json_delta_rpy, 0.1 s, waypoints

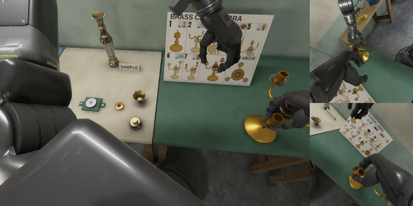R 412 -124 214, 0 1 -100, 74 67 0, 20, tips 15 29 124, 24 65 125, 6 64 125, -10 43 55, -22 42 50. L 426 99 293, 0 0 -100, -4 100 0, 36, tips 15 -21 124, 24 -73 126, 6 -72 125, -10 -40 66, -22 -39 59. Base. Head 35 57. Camera 69 41 609, 41 32 -85, 58 -82 -2

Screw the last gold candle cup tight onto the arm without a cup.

{"right": {"position": {"x": -0.6, "y": 0.5, "z": -0.2}, "rotation": {"roll": 0.0, "pitch": 0.2, "yaw": -32.6}, "grip": 0.05, "thumb": {"thumb_x": 3.6, "thumb_y": 12.3, "thumb_z": -3.4}, "index": {"index_x": -1.0, "index_y": -6.3, "index_z": -1.4}, "middle": {"middle_x": 0.0, "middle_y": -6.6, "middle_z": -2.5}, "ring": {"ring_x": -0.2, "ring_y": -0.6, "ring_z": 0.5}, "little": {"little_x": 0.6, "little_y": -0.5, "little_z": 0.4}}, "left": {"position": {"x": -0.4, "y": 0.5, "z": -0.3}, "rotation": {"roll": 0.1, "pitch": 0.0, "yaw": -0.5}, "thumb": {"thumb_x": -0.1, "thumb_y": -0.1, "thumb_z": 0.0}, "index": {"index_x": 0.0, "index_y": -0.1, "index_z": 0.0}, "middle": {"middle_x": 0.1, "middle_y": 0.3, "middle_z": 0.1}, "ring": {"ring_x": 0.0, "ring_y": -0.1, "ring_z": -0.3}, "little": {"little_x": 0.2, "little_y": 0.0, "little_z": 0.0}}, "base": {"forward": -0.2, "left": 0.2, "turn_left": 0.0}, "head": {"pan": -0.2, "tilt": -0.1}}
